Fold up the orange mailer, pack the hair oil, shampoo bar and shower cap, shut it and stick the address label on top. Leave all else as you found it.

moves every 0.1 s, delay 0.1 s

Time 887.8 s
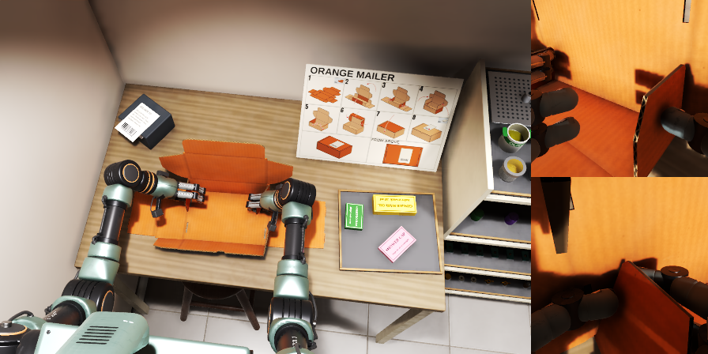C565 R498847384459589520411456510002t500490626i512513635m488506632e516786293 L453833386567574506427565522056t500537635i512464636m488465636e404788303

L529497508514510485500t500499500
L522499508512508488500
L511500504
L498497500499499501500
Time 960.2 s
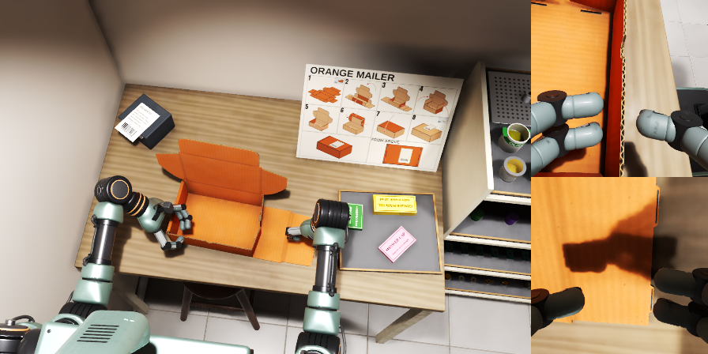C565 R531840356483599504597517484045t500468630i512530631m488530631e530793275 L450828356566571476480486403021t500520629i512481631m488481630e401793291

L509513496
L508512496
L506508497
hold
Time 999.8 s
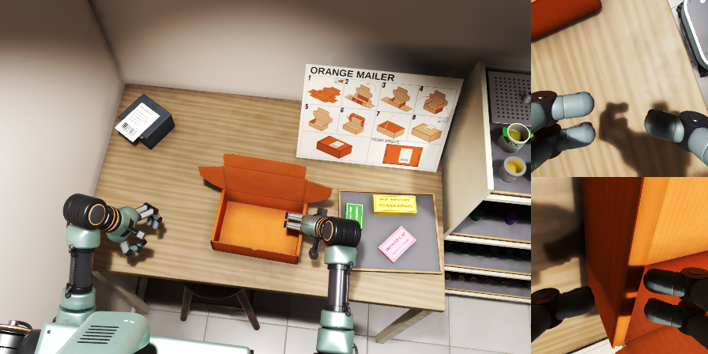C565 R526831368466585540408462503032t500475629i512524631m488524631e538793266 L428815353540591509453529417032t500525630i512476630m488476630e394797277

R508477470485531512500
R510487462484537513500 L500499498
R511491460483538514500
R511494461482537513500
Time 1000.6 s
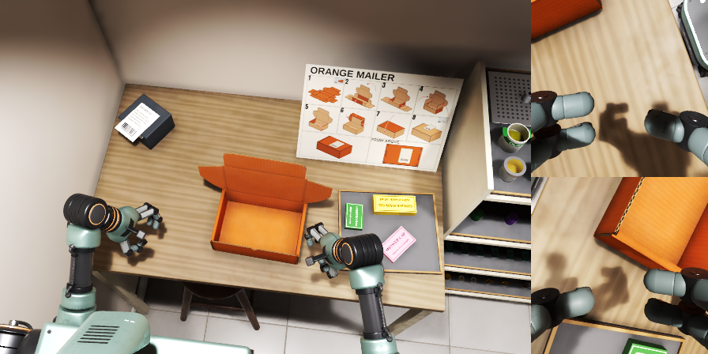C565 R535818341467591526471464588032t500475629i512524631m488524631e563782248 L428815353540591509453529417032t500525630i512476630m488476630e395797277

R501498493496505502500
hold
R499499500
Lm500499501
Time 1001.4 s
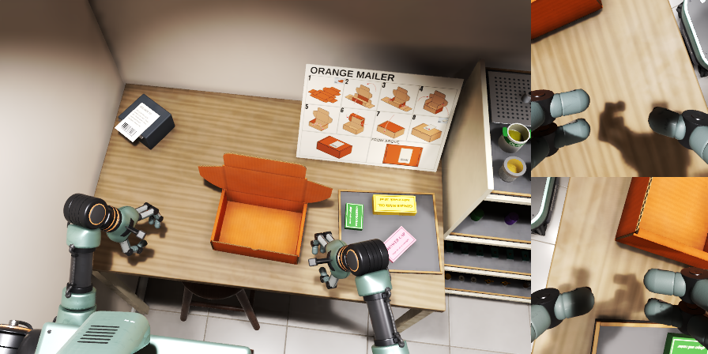C565 R536818336466591523485471594032t500475629i512524631m488524631e568778246 L428815353540591509453529417047t500532637i512468638m488468638e395797277

Lt500529502
Lt500516498i500487498m500487498
Li500496499m500496499
hold
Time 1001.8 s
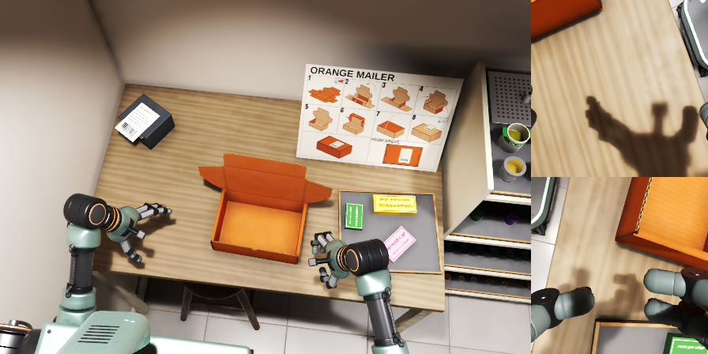C565 R536818336466591523485471594032t500475629i512524631m488524631e568778246 L428815353540591509453529417126t500572646i512427647m488428647e395797277

hold
Rt500495506i500506505m500505505
Rt500480515i500521514m500521514
Rt500463517i500538516m500538516
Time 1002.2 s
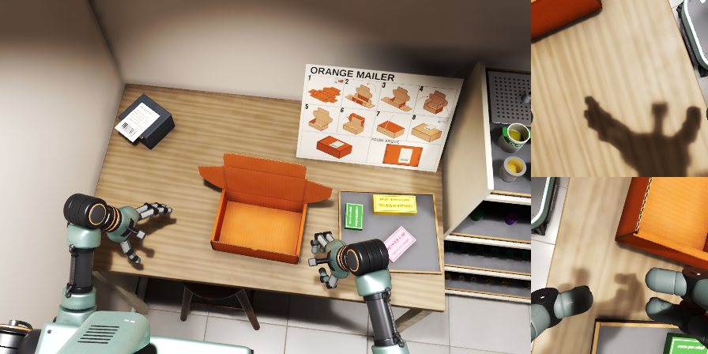C565 R536818336466591523485471594039t500471633i512527634m488528634e568778246 L428815353540591509453529417126t500575645i512426646m488426646e395797277

Rt500462510i500542509m500541509
hold
Rt500485498m500513499
Ri500504499m500504499
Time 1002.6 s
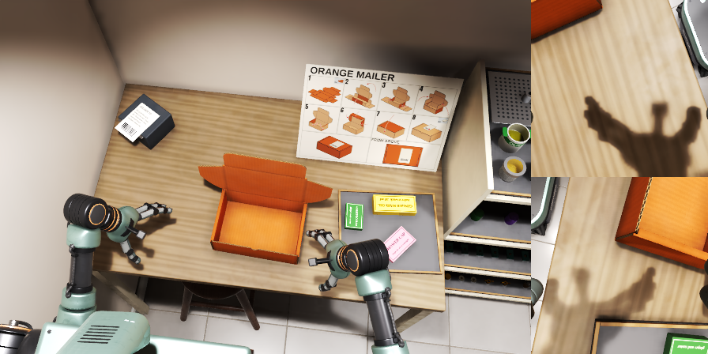C565 R536818336466591523485471594124t500431647i512572647m488572647e568778246 L428815353540591509453529417126t500575645i512426646m488426646e395797277

hold
hold
R500494499e500495501 L499494499e501495500
R500485499e500487501 L499486499e501486500
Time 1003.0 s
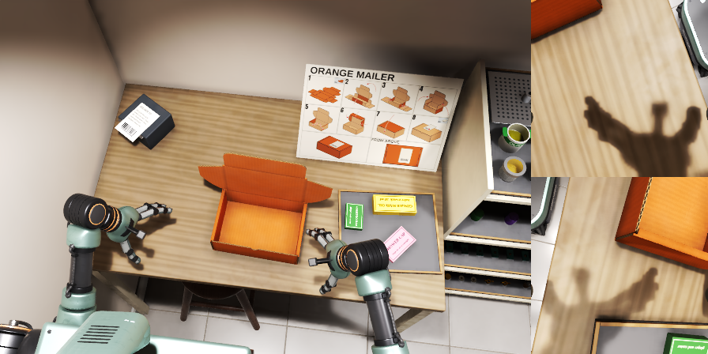C565 R536818336466591523485471594126t500425646i512574647m488574647e568778246 L428815353540591509453529417126t500575645i512426646m488426646e395797277

R499479499e499481501 L499479499e501480501
R499478499e499480501 L499478499e501479501
R499481499e498482500 L499481499e501480500
R499487499e499488500 L499488499e501487500
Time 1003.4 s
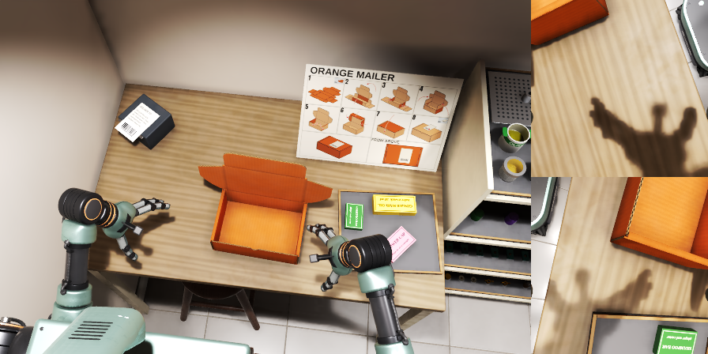C565 R536809336466591523484471594126t500425646i512574647m488574647e568771246 L428806353540591509453529417126t500575645i512426646m488426646e395790277

R499495499
hold
hold
hold
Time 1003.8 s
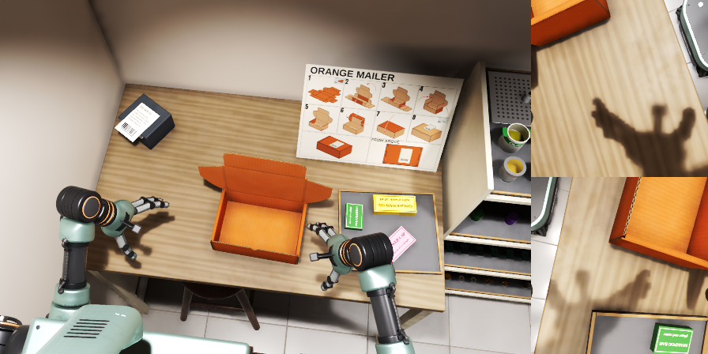C565 R536807336466591523485471594126t500425646i512574647m488574647e568768246 L428805353540591509453529417126t500575645i512426646m488426646e394786277

hold
B500497504
B500488517
B500476535
L503499499 B500466551
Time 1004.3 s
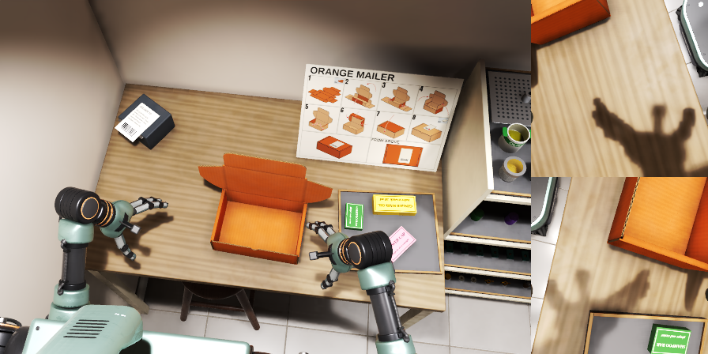C565 R535807338466591522483471594126t500425646i512574647m488574647e570768248 L427805352540591510455529416126t500575645i512426646m488426646e396787276

B500459561
B501458564
B501460560
B500467549
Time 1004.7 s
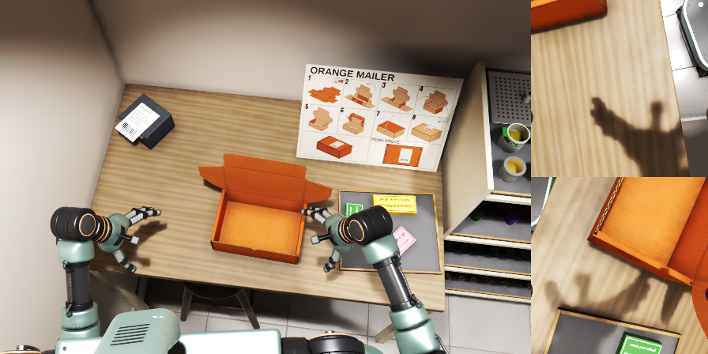C565 R535807349463591516467471590126t500425646i512574647m488574647e583768266 L426805345538591516470529409126t500575645i512426646m488426646e407787264

B500477535
B500490517
R497498498
hold
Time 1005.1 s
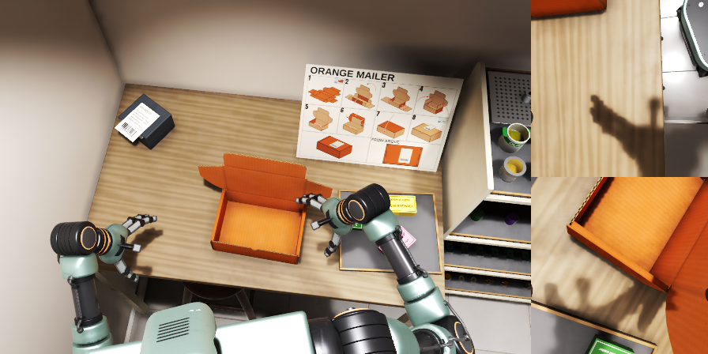C565 R534808356461591512458471586126t500425646i512574647m488574647e590768279 L426805341535591520479529406126t500575645i512426646m488426646e415786258

hold
hold
hold
hold
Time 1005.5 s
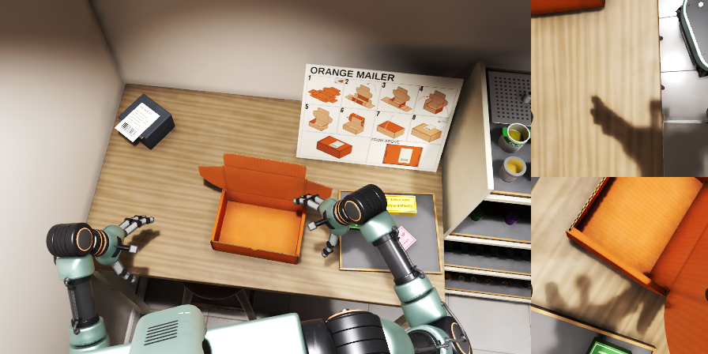C565 R532807356461591512458471586126t500425646i512574647m488574647e590768278 L424805340536591520479529406126t500575645i512426646m488426646e415787258

hold
hold
R508513490496506498500t500503500i500496500m500496500 Lt500496500i500504500m500504500
R519528484493513496500t500512500i500488500m500488500 Lt500488500i500512500m500512500
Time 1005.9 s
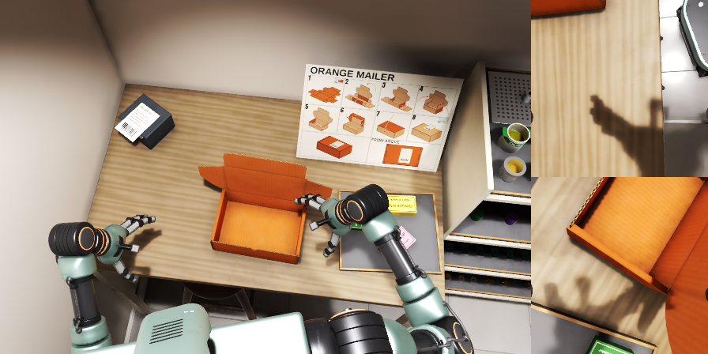C565 R533807356461591512458471586126t500425646i512574647m488574647e590768278 L425805340536591520479529406126t500575645i512426646m488426646e415787258

R533534491493515493500i500488500m500488500 Lt500488500i500512500m500512500
R545532504493514491500t500510500i500489500m500489500 Lt500490500i500511500m500511500
R550523523495512491500t500507500i500489500m500489500 Lt500493500i500511500m500511500
R550513538498510492500t500506500i500489500m500489500 Lt500495500i500511500m500512500
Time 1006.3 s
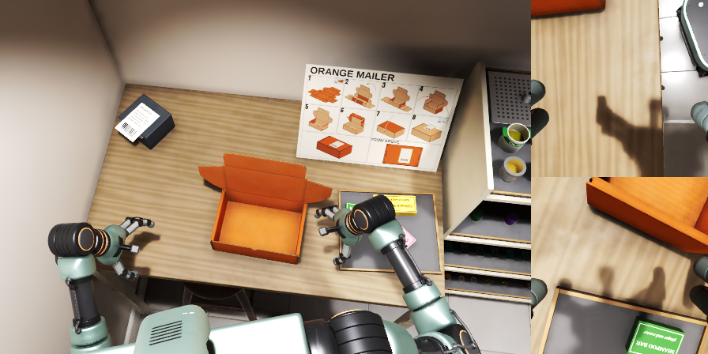C565 R546821353472596509473483595106t500437646i512561647m488560647e593765275 L425805340536591520479529407106t500562646i512439647m488439647e415787258

R550504544498508494500t500506500i500491500m500491500 Lt500495500i500511500m500511500
R551498544498508495500t500506499i500496500m500496500 Lt500494500i500511500m500512500
R553494542498509496500t500507499i500497500m500497500 Lt500492500i500512500m500512500
R553492538497509498500t500501500i500496500m500496500 Lt500491500i500512500m500512500
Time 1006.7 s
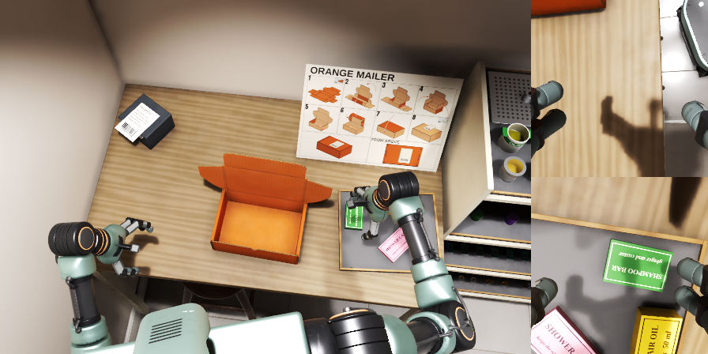C565 R569824371481598508486489598087t500445646i512550647m488549647e591765288 L425805340536591520479529406085t500555646i512453647m488453647e415787258

R553495529495509499500t500511500i500487499m500487499 Lt500491500i500512500m500512500
R550499517493508500500t500502500i500499500m500499500 Lt500491500i500510500m500505500
R537509509495506501500t500512500i500494500m500494500 Lt500491500i500505500m500505500
R518523503498503500500t500498500i500506500m500506500 Lt500491500i500503500m500504500
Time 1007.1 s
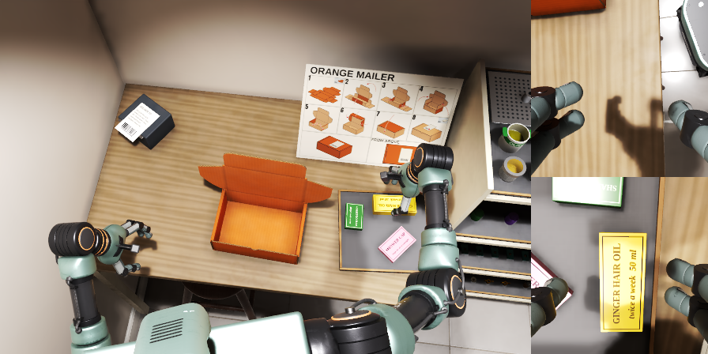C565 R591823384483598502499498600071t500453646i512542646m488542646e588759305 L425805340536591520479529406061t500544646i512467647m488466647e415787258

R503525499m500505500 Lt500497500m500501500
R498512498 Lt500492498i500508498m500508498
Lt500496500i500501500m500501500
Lt500495500
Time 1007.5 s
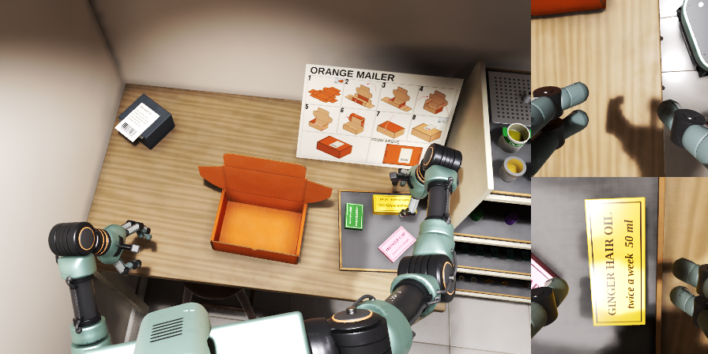C565 R596832385482598500501500600078t500452646i512547647m488547647e584759310 L425805340536591520479529406049t500536646i512471646m488470646e415787258

Lt500493499i500504500m500504500
Lt500498500i500499500m500499500
hold
L498500499
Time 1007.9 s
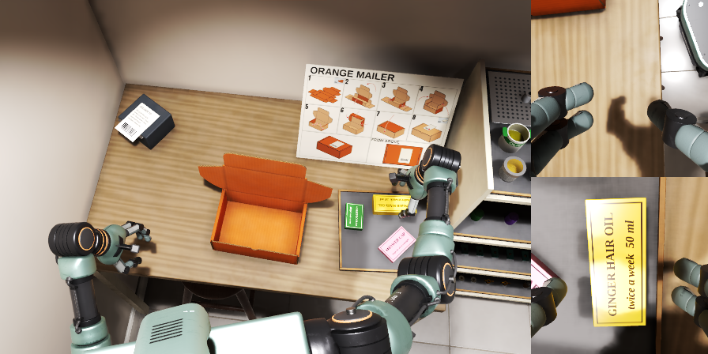C565 R596832385483598501501500600079t500452646i512548646m488547647e584759309 L425805340536591520479529406039t500529645i512473646m488473646e415787258

hold
hold
hold
R500507498499501500500t500506500i500495500m500495500
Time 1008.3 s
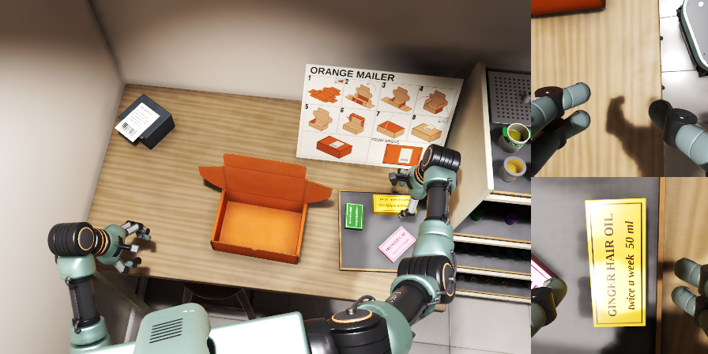C565 R596832385483598501501500600079t500452646i512548646m488547647e584759309 L425805340536591520479529406043t500531645i512471647m488470646e415787258

R501515498
R500518498i500495500m500495500
R500515499t500504500i500495500m500495500
R499512498t500504500i500495500m500495500
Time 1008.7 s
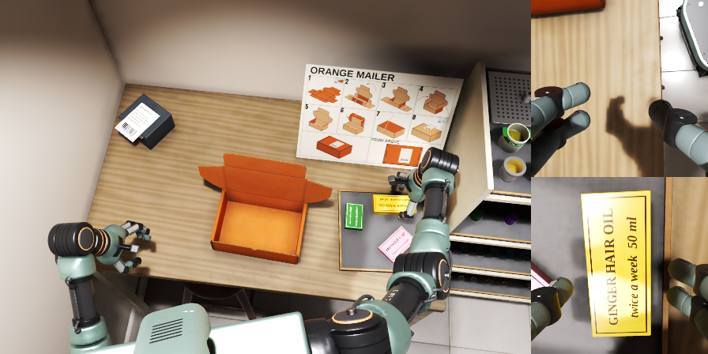C565 R596837385482598500502501600069t500457646i512543646m488543647e582760312 L425805340536591520479529406043t500531645i512471647m488470646e415787258

R499508498t500504500i500495500m500495500
Rt500505500i500495500m500495500
R499500499t500505500i500495500m500495500
Rt500505500i500495500m500495500
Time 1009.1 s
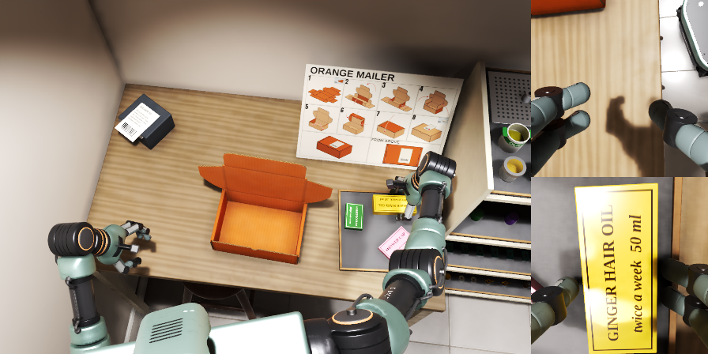C565 R596841385482598500502501600059t500461646i512538647m488538647e580760313 L425805340536591520479529406043t500531645i512471647m488470646e415787258

Rt500505500i500495500m500495500
Rt500506500i500495500m500495500
Rt500501500i500499500m500495500
Rt500504499i500497500m500497500
